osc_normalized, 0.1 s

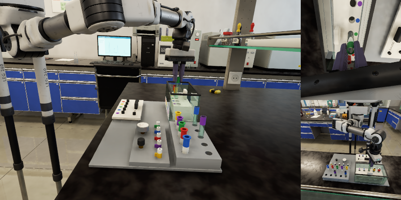R 722 270 162, 0 0 -100, -82 -58 0, 14. Base. Camera 845 -494 302, -29 91 -30, 95 31 4

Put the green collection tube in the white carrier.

[0.000, 0.000, -0.086, 0.000, 0.000, 0.000, 0.79, 0.000, 0.000, 0.000]
